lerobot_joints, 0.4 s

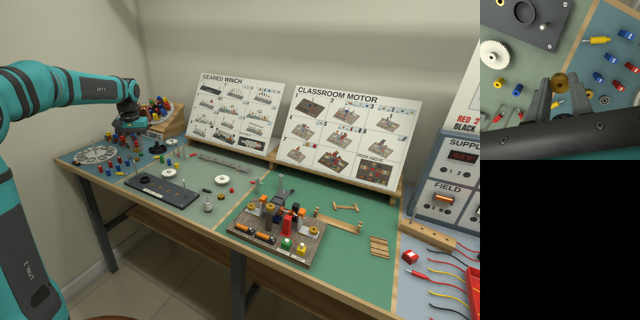R joints -11 1 104 0 74 -8, 648 113 107, 0 0 -100, -33 94 0, 23. Camera -124 -495 558, 85 21 -49, 25 -97 1
{"j1.pos": -10.9, "j2.pos": 0.8, "j3.pos": 104.4, "j4.pos": 0.0, "j5.pos": 74.3, "j6.pos": -8.3, "grip.pos": 21}

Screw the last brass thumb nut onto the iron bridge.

{"j1.pos": 0.2, "j2.pos": -2.4, "j3.pos": 106.5, "j4.pos": 0.1, "j5.pos": 75.9, "j6.pos": -39.1, "grip.pos": 0}
